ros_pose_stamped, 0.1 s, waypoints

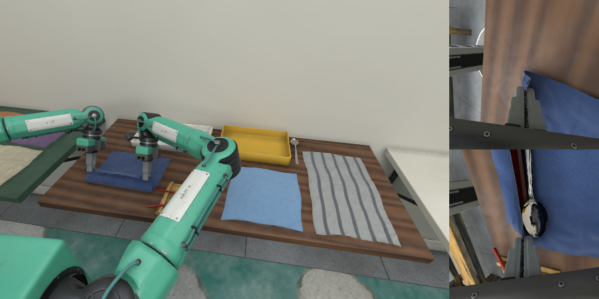R 567 -103 54, -52 3 -85, 85 -6 -52, 2. L 587 126 54, -52 3 -85, 85 -6 -52, 2. Base. Camera -41 -431 698, 78 4 -62, 8 -100 4
right_pose: {position: {x: 0.5674, y: -0.1031, z: 0.0543}, orientation: {x: -0.703, y: -0.658, z: 0.186, w: 0.197}}
right_gripper: {position: 0.0021}
left_pose: {position: {x: 0.5866, y: 0.1260, z: 0.0543}, orientation: {x: -0.704, y: -0.656, z: 0.187, w: 0.198}}
left_gripper: {position: 0.0021}
base: {forward: 0.0000, left: 0.0000, turn_left: 0.000}

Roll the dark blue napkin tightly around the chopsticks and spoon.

right_pose: {position: {x: 0.5767, y: -0.1041, z: 0.0497}, orientation: {x: -0.697, y: -0.653, z: 0.204, w: 0.215}}
right_gripper: {position: 0.0035}
left_pose: {position: {x: 0.5963, y: 0.1255, z: 0.0491}, orientation: {x: -0.699, y: -0.651, z: 0.202, w: 0.217}}
left_gripper: {position: 0.0035}
base: {forward: -0.0003, left: 0.0006, turn_left: 0.000}
